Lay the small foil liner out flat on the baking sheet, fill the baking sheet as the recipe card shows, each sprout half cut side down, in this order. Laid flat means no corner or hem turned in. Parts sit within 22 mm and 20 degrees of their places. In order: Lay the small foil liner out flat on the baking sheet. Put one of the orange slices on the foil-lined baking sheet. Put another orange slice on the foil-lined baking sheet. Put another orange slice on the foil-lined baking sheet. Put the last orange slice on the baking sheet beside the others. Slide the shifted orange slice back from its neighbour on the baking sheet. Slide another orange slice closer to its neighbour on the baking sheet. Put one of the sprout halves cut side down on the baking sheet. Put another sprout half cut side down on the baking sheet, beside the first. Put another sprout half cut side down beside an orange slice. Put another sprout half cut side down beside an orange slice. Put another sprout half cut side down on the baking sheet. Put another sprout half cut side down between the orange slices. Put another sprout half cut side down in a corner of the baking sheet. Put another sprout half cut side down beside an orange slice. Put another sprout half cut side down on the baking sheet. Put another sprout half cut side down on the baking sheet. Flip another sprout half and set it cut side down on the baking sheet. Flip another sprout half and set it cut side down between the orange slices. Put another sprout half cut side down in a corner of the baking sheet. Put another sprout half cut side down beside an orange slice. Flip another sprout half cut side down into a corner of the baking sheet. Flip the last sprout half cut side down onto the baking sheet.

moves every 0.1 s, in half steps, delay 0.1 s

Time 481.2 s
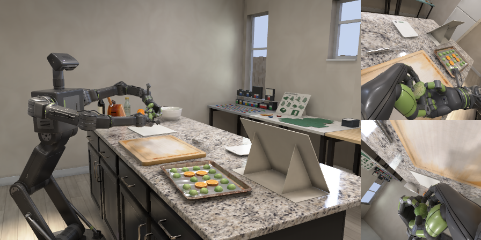C510 R457578734521450584503586550018t517523606i517569608m506544567r490541560l479541554e383571635 L455582730479550416405470506017t517476607i517433608m507456567r490459560l478460554e388547827

hold
Lt499500499i500503499
Lt500500501i500501500
Lt500502500i500498500
Lt500504501i500496500
Lt497509501i499490499m500500502r500500502l500500501
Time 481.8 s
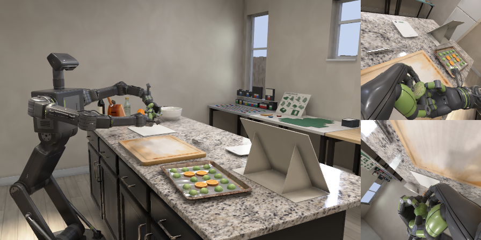C510 R457578734521450584503586550018t517523606i517569608m506544567r490541559l479541553e383571636 L455582730479550416405470506018t517477607i517432608m507456567r490459560l478460554e388547827

Lt498507500i499490499m500500504r500501503l500500502
Lt499503499i499494499m500500505r500502503
Lt501499499i500499500m500500505r500501503l500500502
R494504487 L499494502i500501500
R488514466 L499488511r500500502l500500502
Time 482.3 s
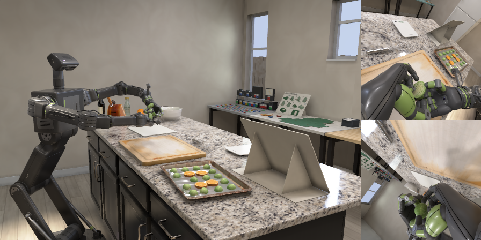C510 R457577734521450584503586550018t517523607i518568608m506544567r490541559l479541553e383571636 L455582730479550416405470506030t516484607i516422607m507457572r490460563l478460556e388547827

R488524435497498497500 L500484521r500500502
R493528409489494491500 L501480533t500501500i500499500m500500501
R498522399474486482500e488470466 L494484543504502499500l501501502
R505508409459478472500 L483492551507504496500
R511500422449474467500 L474498549514506492500l500501501
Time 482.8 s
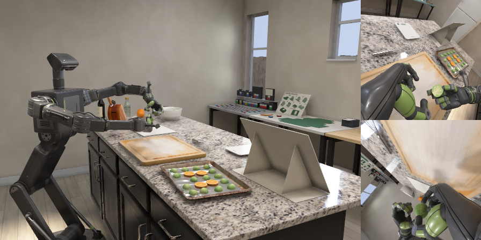C510 R456584716514457589507590542018t517523607i518568608m506544567r490541559l479541553e379571626 L455579737479551416405470506030t516484607i516422607m507457574r490460566l478460558e384548830

R510498433446472465500 L472502539526508488500
R509494437446472463500 L472504527534510486500
R508492441446472465500 L476506517533510484500
R509492443446472465500 L475506513533512484500l501500500e494486502
R508494448446472463500 L474506512535512486500e498480499
